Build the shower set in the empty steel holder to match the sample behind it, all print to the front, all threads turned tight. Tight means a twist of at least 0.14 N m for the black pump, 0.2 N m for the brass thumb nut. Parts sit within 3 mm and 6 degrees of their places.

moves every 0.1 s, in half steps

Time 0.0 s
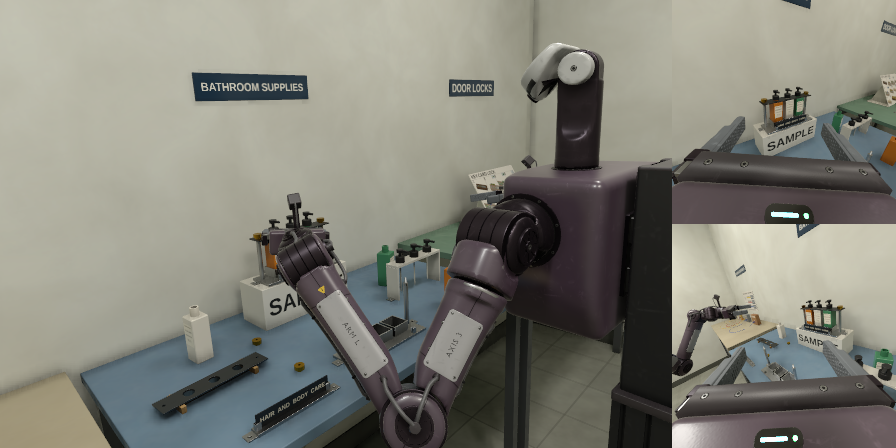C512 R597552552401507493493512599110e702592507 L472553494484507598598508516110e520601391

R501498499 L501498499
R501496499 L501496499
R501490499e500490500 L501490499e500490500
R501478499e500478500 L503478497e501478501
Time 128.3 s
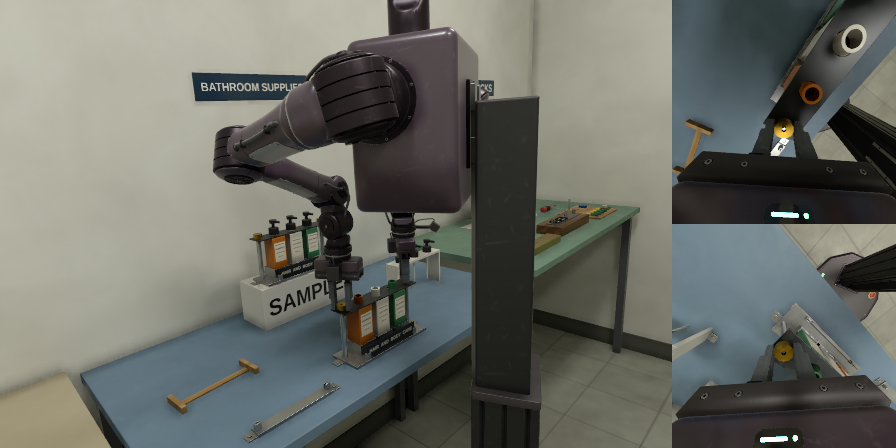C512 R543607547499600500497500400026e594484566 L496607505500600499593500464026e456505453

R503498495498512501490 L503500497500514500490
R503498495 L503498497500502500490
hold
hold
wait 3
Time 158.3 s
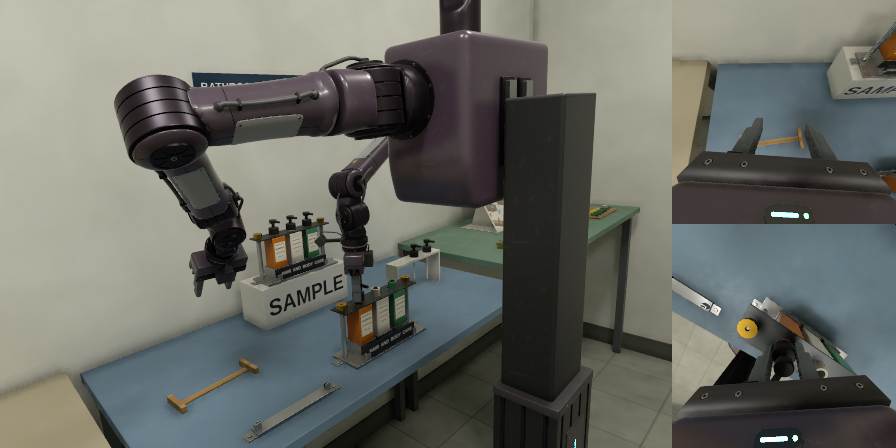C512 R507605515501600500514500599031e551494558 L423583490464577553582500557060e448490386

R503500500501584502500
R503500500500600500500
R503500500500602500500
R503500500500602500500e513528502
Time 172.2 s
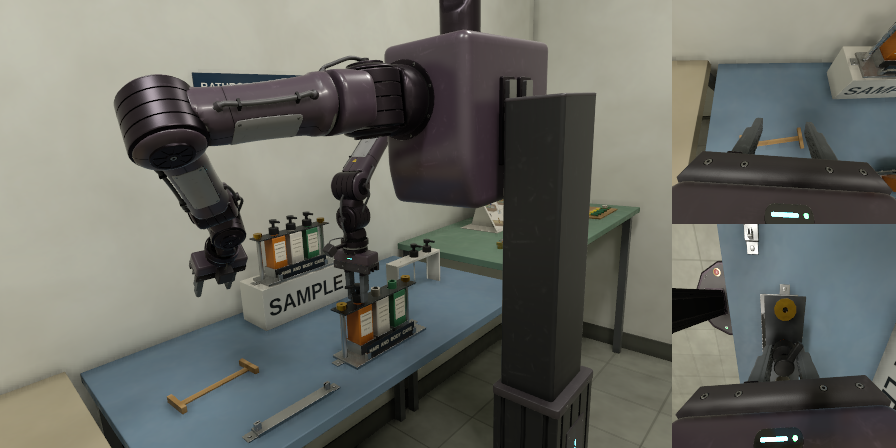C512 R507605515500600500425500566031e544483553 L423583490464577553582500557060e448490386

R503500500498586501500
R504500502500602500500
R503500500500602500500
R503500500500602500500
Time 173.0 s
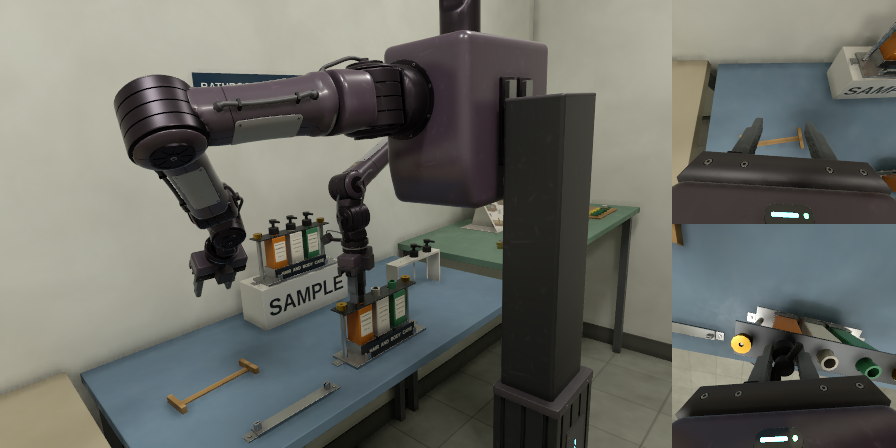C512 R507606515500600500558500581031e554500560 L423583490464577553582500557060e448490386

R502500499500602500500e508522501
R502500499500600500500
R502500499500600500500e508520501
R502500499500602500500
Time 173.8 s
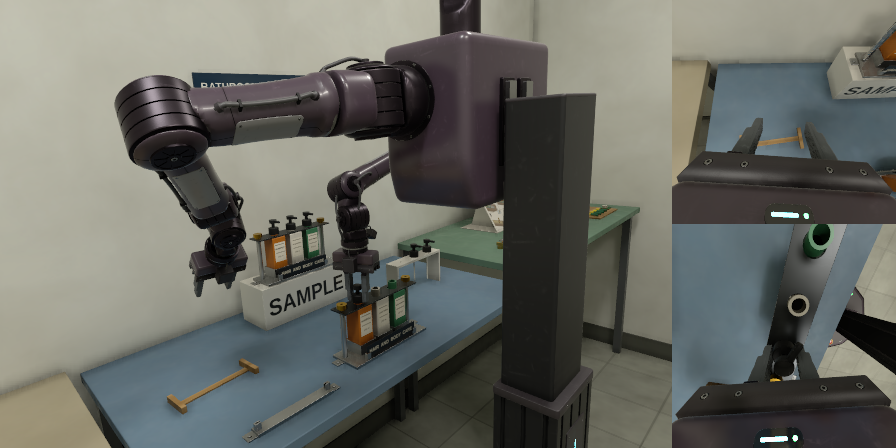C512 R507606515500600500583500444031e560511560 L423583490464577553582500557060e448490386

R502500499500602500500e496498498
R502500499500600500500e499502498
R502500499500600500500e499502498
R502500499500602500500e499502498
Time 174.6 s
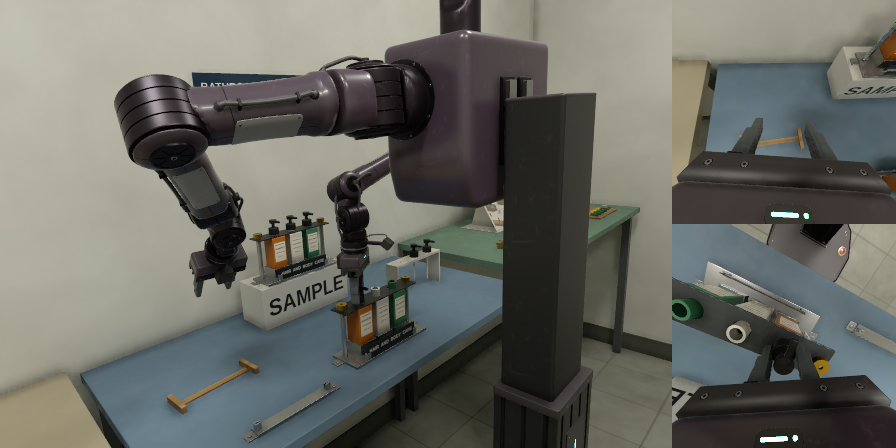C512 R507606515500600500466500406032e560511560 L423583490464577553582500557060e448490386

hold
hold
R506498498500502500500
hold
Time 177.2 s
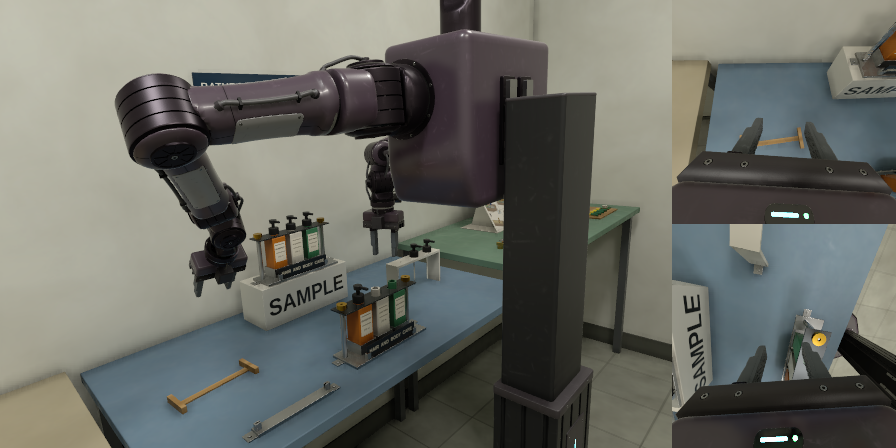C512 R532590562501600499589499454050e593484574 L423582490464577553582500557060e448490386

R556504597501410502500
R554506595501408502500
R552502595500408500500
R553502597500410500500e531506497
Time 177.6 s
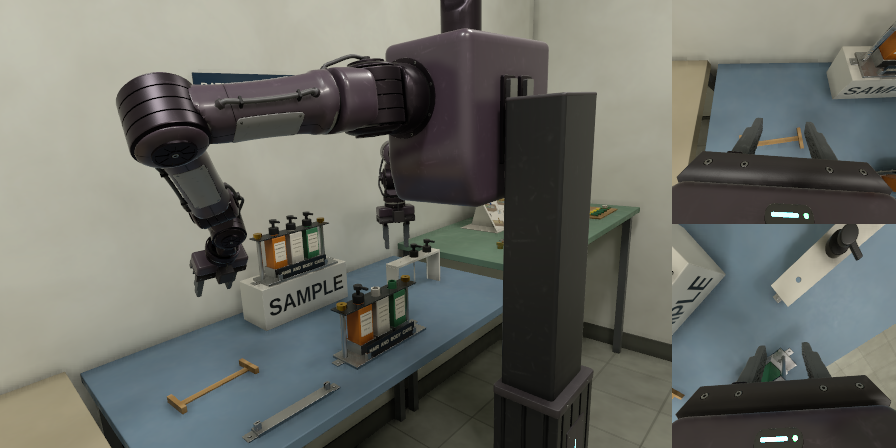C512 R542591580500600499599500512050e604480574 L423583490464577553582500557060e448490386

R553502597500410500500e534520497
R554504595501410502500e529526497
R553502594501410502500e512512498
R552502592500412500500e500510503
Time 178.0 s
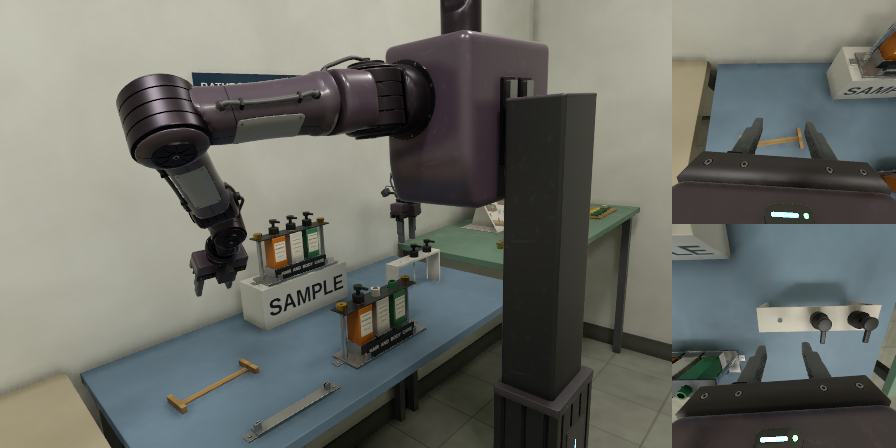C512 R555592604500600499564500577050e611484573 L423582490464577553582500557060e448490386

R547502586500416500500e487510503
R538502567501432502500e490514501
R527500548503452500500e488510502
R515500524502476499500e484506503
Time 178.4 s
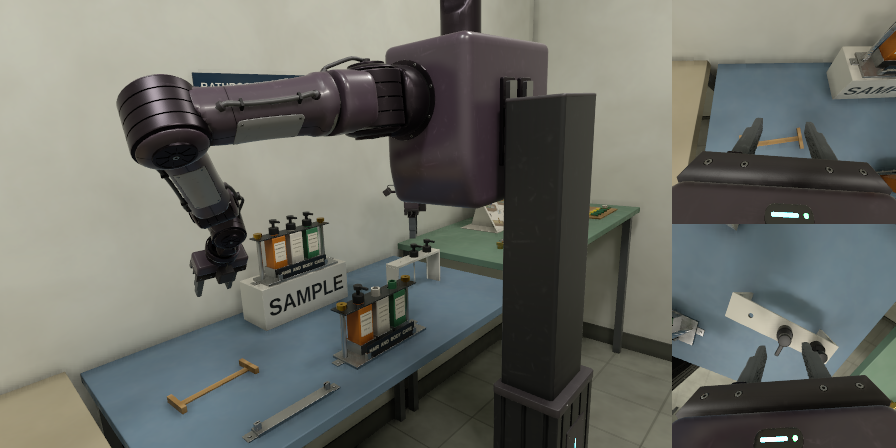C512 R562593618500600500525500597050e610486573 L423582490464577553582500557060e448490386

R504498505
R502498496500498500500
hold
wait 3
R500498497
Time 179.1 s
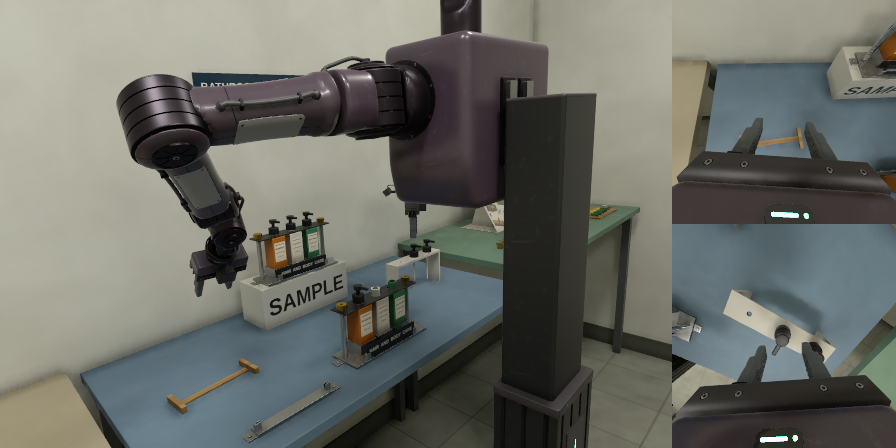C512 R562593618500600499523501597050e609486573 L423583490464577553582500557060e448490386

R499498496
hold
hold
hold
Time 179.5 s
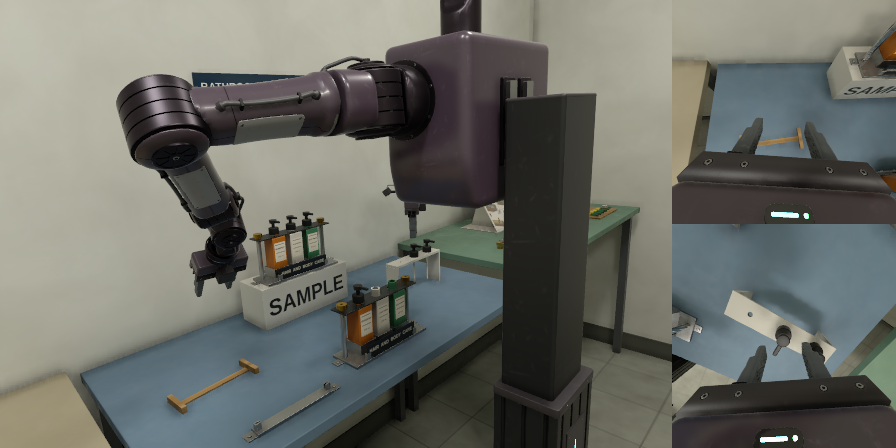C512 R562593618500600499523500597050e609486573 L423583490464577553582500557060e449490386

R500522497
R500548497
R500560497
R499560498501500502500
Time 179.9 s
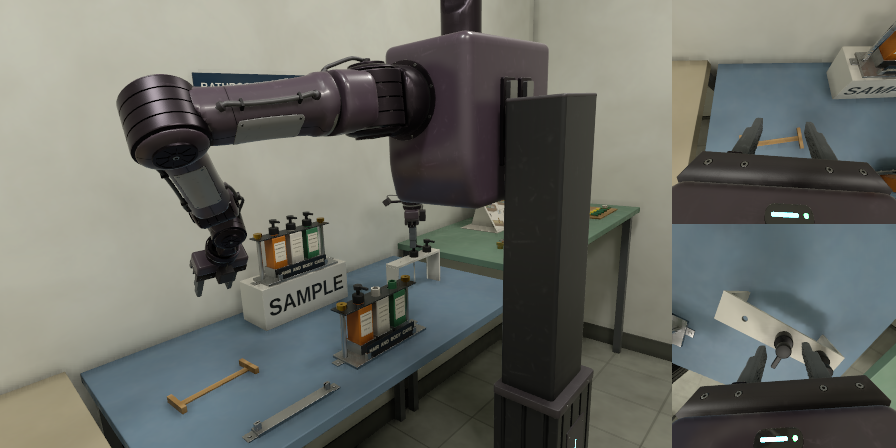C512 R562603618500600499523501597050e606491574 L423583490464577553582500557060e448490386

R500552497
R502540496
R500520497
hold
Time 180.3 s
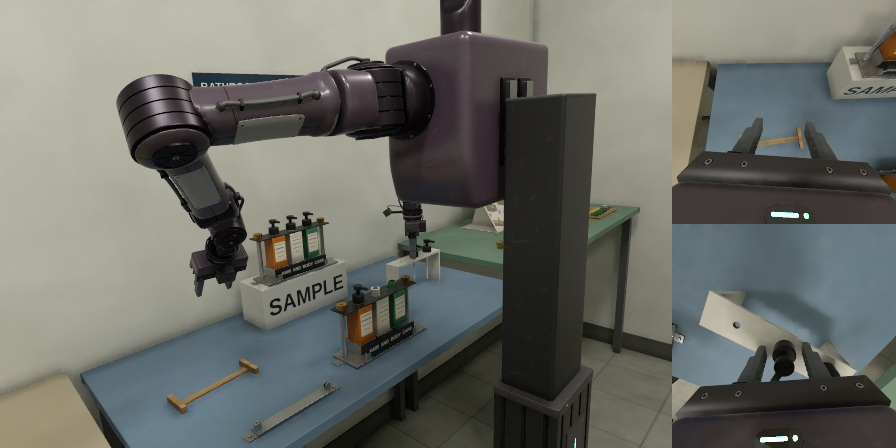C512 R561611618500600500523500597050e603496573 L423583490464577553582500557060e449490386

R502498499
R503498497500500500476
hold
R502498499
hold
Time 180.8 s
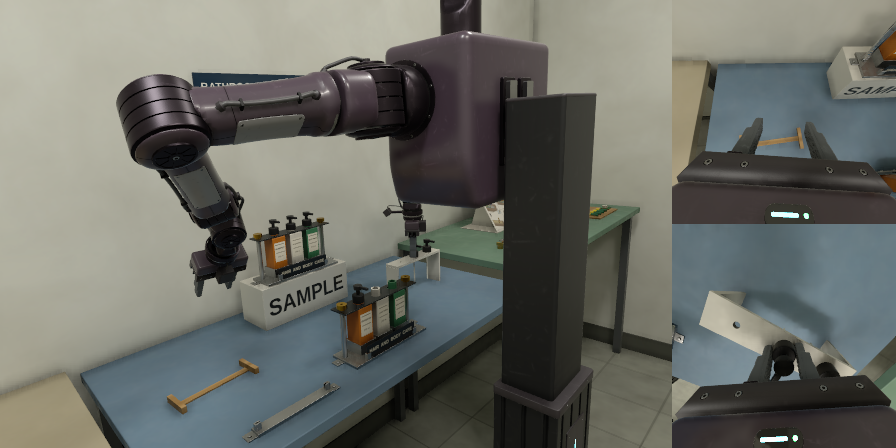C512 R562611618500600500523500597032e603496573 L423583490464577553582500557060e449490386

hold
hold
R502498499502500499493
R502498499500500500504
hold
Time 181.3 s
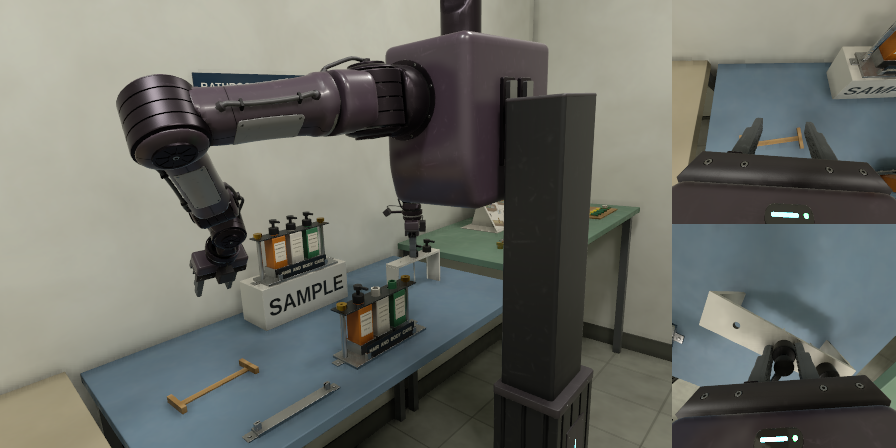C512 R562611618500600500523500597031e602496574 L423583490464577553582500557060e449490386

hold
hold
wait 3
R503470497
R503438497
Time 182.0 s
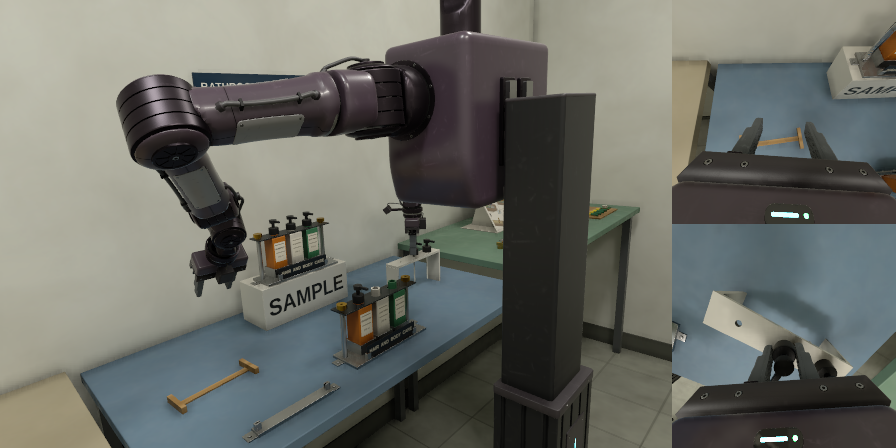C512 R562607618500600500523500597031e604494574 L423583490464577553582500557060e449491386

R500412497
R502396496
R502390496
R498396488500500500500
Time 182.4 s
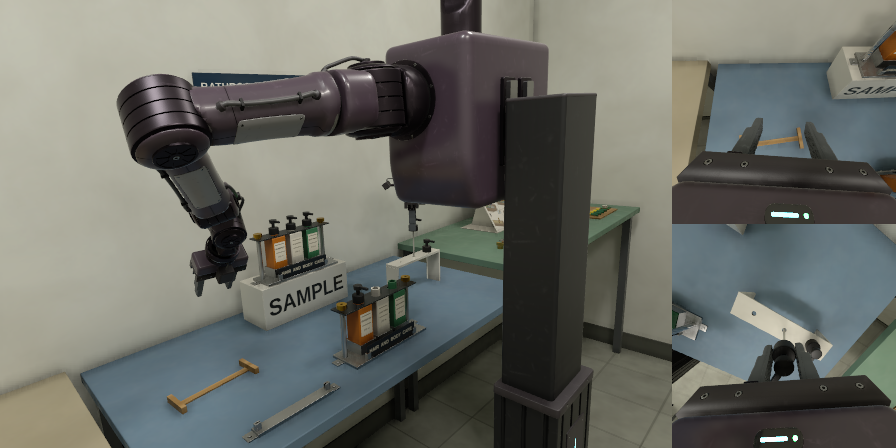C512 R562584618499600500523500597031e612484573 L423582490464577553582500557060e449490386

R481428456503500500500
R463464422505500503500e525484492
R454484402509498508500e525494492
R452490399512498511500e525498492
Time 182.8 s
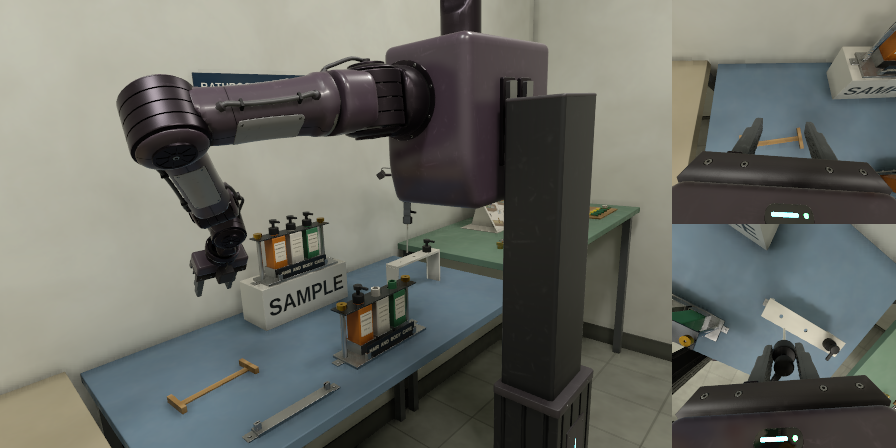C512 R553577601496600506522495597031e619480570 L423582490464577553582500557060e449491386

R453490401513498512500
R454490402513498512500
R454492402509498511500
R453492401506498508500
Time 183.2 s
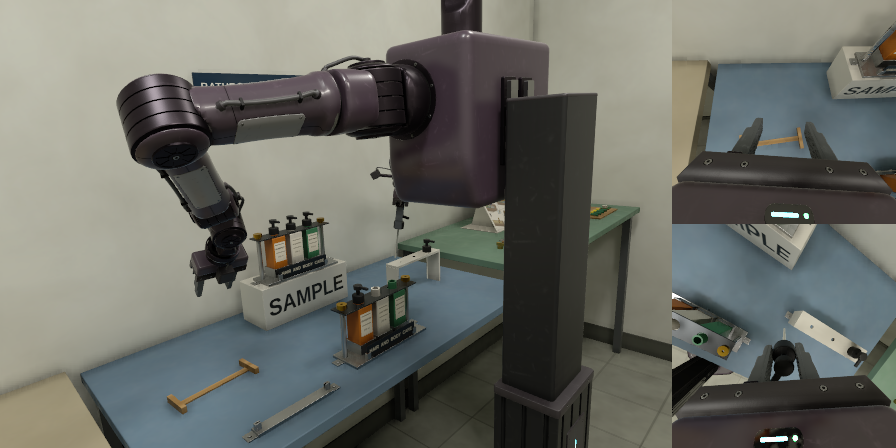C512 R543575580487598515522488597031e622481570 L423583490464577553582500557060e448490386

R455492400503498503500
R456494398499498498500e423488518
R458496397492498494500e409484516
R460496397488498489500
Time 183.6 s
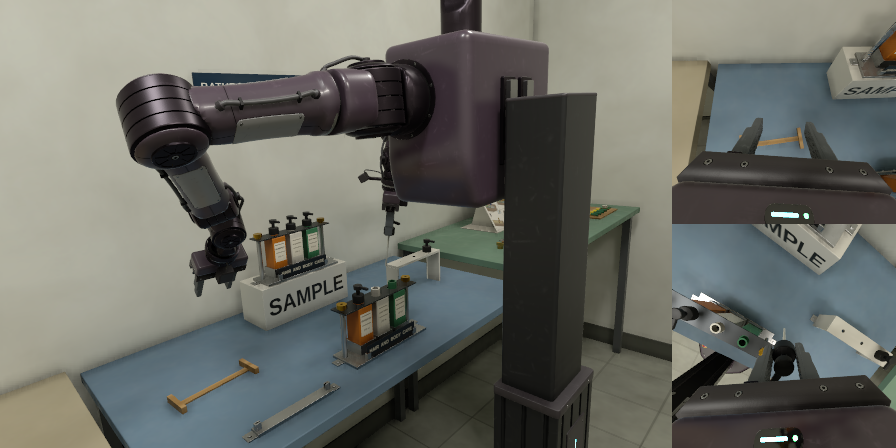C512 R533574557490599512520490598031e607479573 L423583490464577553582500557060e448490386

R459498396487498488500
R459500396487498488500
R462500399487500490500e393488485
R465498406488500492500e403476478
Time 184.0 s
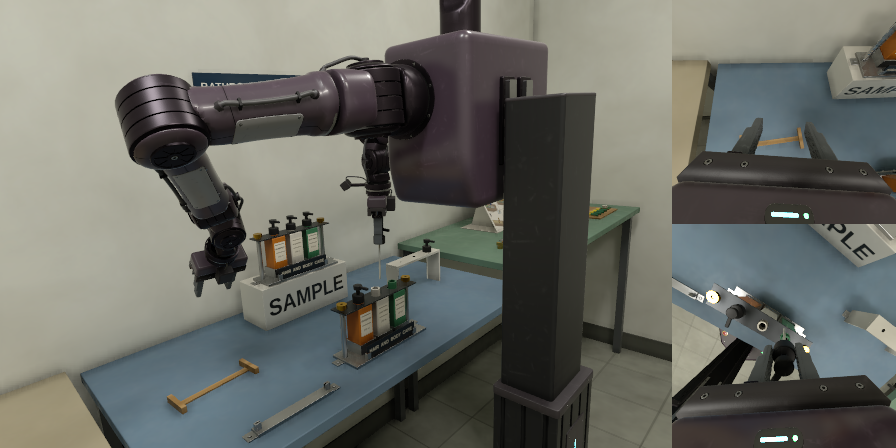C512 R523574535498600503519498598031e583477572 L423583490464577553582500557060e448490386

R472498427493498495500
R480498449
R494500474
hold
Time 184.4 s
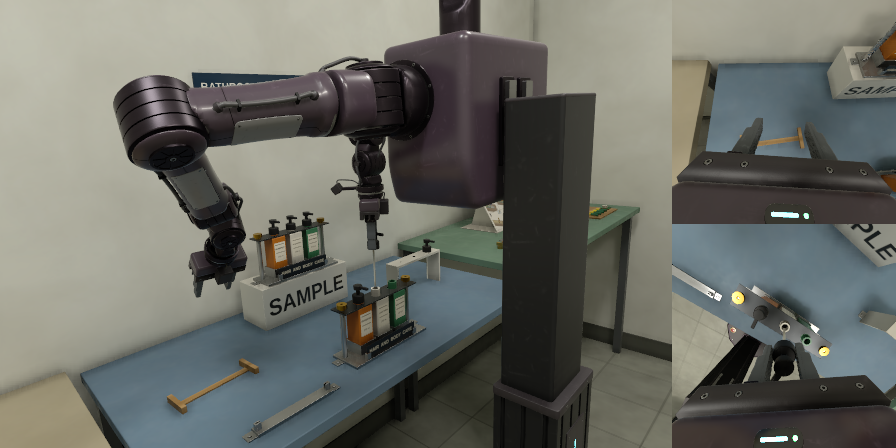C512 R519574526500600501518499598031e571476569 L423583490464577553582500557060e448490386

R504498502
hold
hold
hold
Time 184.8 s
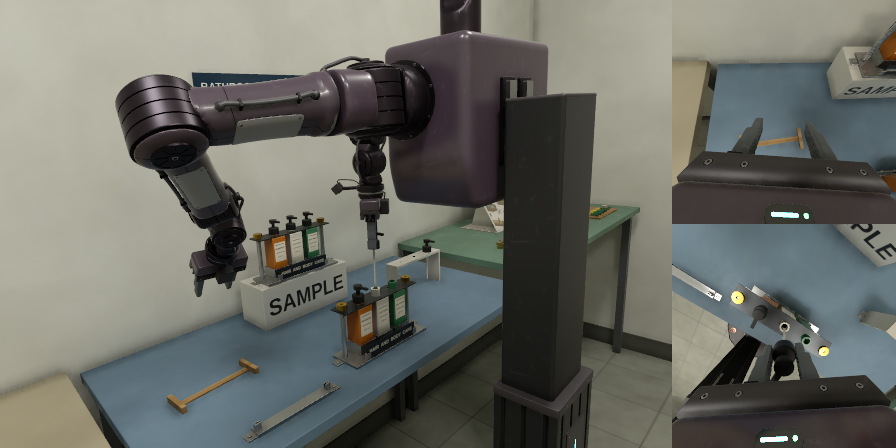C512 R519574526500600500518500598031e572476569 L423583490464577553582500557060e448490386

hold
R503500503
hold
hold
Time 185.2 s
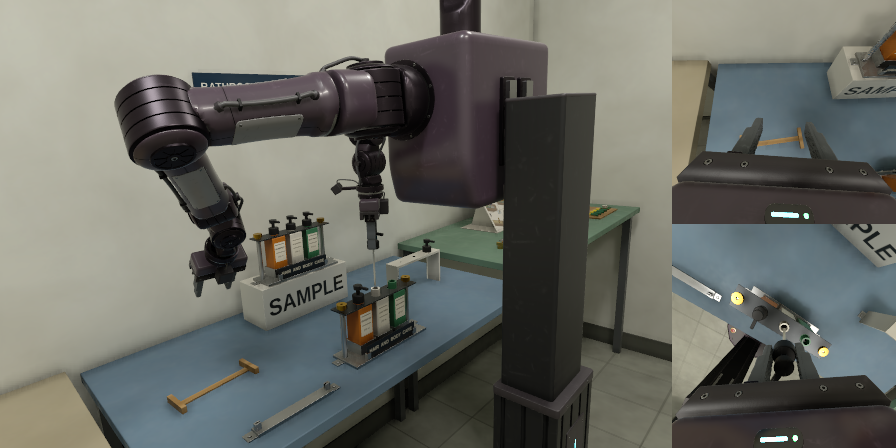C512 R519574526500600501518500598031e572476569 L423583490464577553582500557060e448490386

hold
hold
R503524497500498500500
R503554500
R503574500500496500500
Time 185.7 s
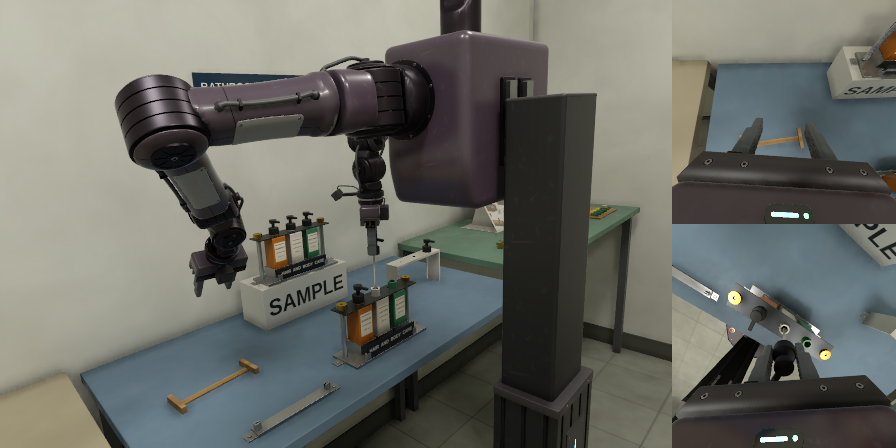C512 R519580526500600500517500599031e570480569 L423583490464577553582500557060e448490386

R503580500500496500500
R503576500498496501500
R503566500
R504550499
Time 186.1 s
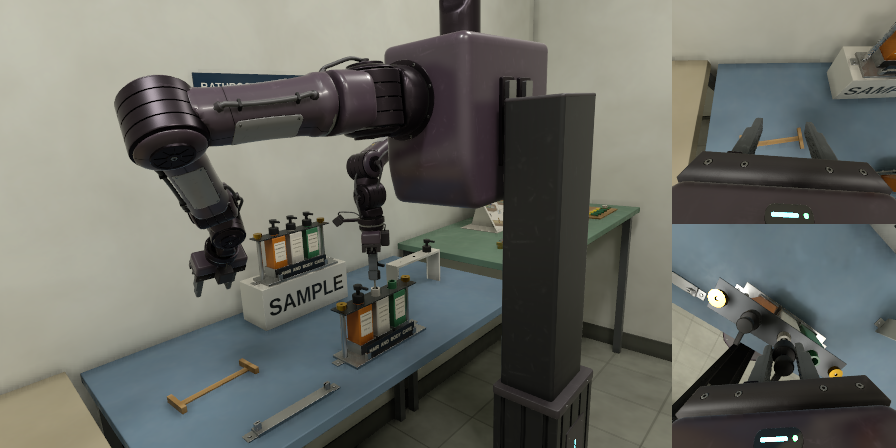C512 R519595526500600500514500599031e567490568 L423583490464577553582500557060e448490386

R504530499500500500500
R504514499
hold
hold
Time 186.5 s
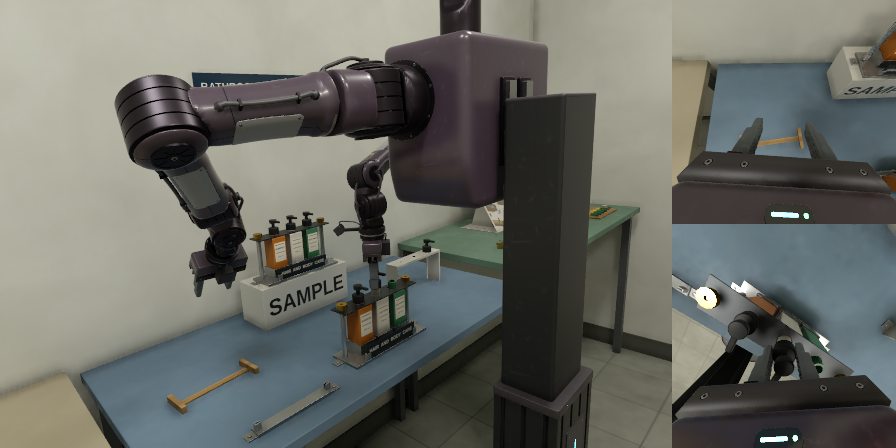C512 R519601526500600500514500599031e567492568 L423583490464577553582500557060e448490386

hold
hold
R503498500
hold
R503498500
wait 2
R503502500
R503506500e496500498
